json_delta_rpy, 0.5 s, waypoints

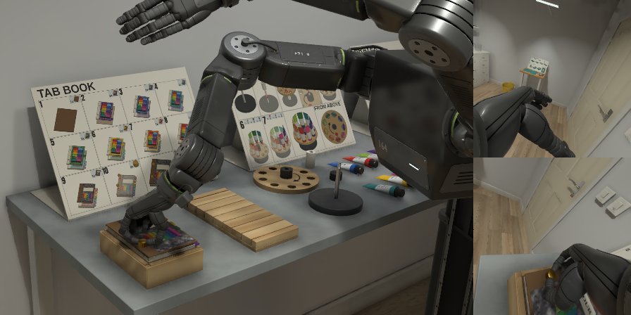R 611 -46 61, 0 0 -100, 90 -43 0, 3, tips 15 28 90, 15 51 91, 6 37 55, -8 33 49, -18 34 44. L 627 48 490, 66 -54 -53, -63 -77 0, 81, tips 13 10 103, 18 -89 104, 3 -90 105, -11 -90 102, -24 -88 86. Base. Camera 791 1031 643, -29 -89 -35, -95 30 4

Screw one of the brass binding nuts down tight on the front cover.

{"right": {"position": {"x": 0.5, "y": 0.8, "z": -1.4}, "rotation": {"roll": -0.1, "pitch": 0.0, "yaw": 11.7}, "grip": 0.06, "thumb": {"thumb_x": -0.2, "thumb_y": -1.0, "thumb_z": 0.0}, "index": {"index_x": -0.3, "index_y": 1.6, "index_z": 0.1}, "middle": {"middle_x": 0.0, "middle_y": 0.0, "middle_z": -0.1}, "ring": {"ring_x": -0.1, "ring_y": 0.1, "ring_z": -0.1}, "little": {"little_x": -0.1, "little_y": -0.1, "little_z": 0.5}}, "left": {"position": {"x": 1.0, "y": 0.9, "z": -0.4}}, "base": {"forward": 0.0, "left": 0.1, "turn_left": 0.0}}
